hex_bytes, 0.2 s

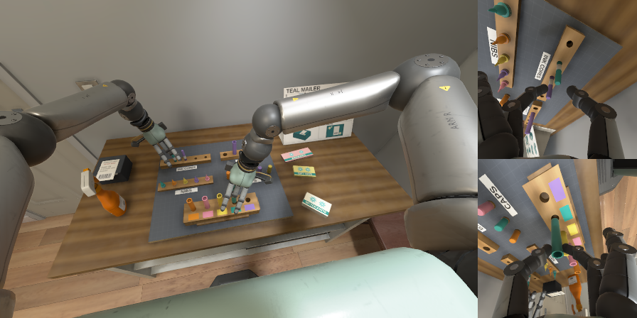R -16 545 304, -27 96 1, -17 -4 -99, 13, tips 0 -17 145, 23 78 145, 0 14 147, -23 82 144. L -314 579 528, 25 96 9, -49 4 87, 29, tips 0 24 145, 23 -103 129, 0 -23 146, -23 -101 131. Base. Camera 712, 0 78 63, 100 0 0

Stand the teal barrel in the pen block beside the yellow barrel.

800800800800800800FF38008008008008008008008008008008008007F47FC806800800800C3F800800800800800800800800800800800800800800800
